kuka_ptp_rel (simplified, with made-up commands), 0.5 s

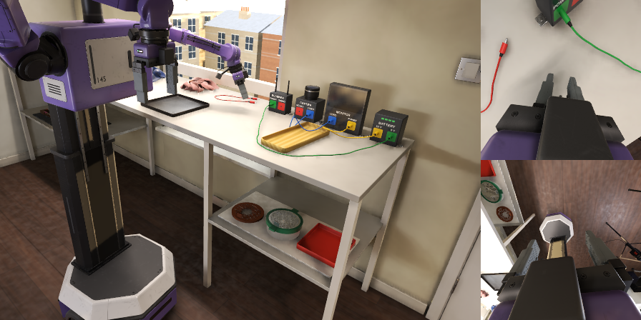R joints 152 29 43 106 -14 -89 74, 447 -138 294, 0 0 -100, 0 -100 0, 94. L joints 84 135 81 117 -82 -65 36, 251 642 85, 31 20 -93, 55 -83 0, 30. Torso joints 807. Base. Camera 1057 -755 537, -45 77 -45, 85 52 5

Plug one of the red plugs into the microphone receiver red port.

R: PTP_REL {A1 0.34, A2 0.23, A3 -0.02, A4 0.07, A5 0.23, A6 -0.31, A7 0.02}
L: PTP_REL {A1 7.65, A2 -9.37, A3 -2.09, A4 -29.43, A5 16.62, A6 -6.70, A7 -33.51}
SET_torso({t1 -2.0})
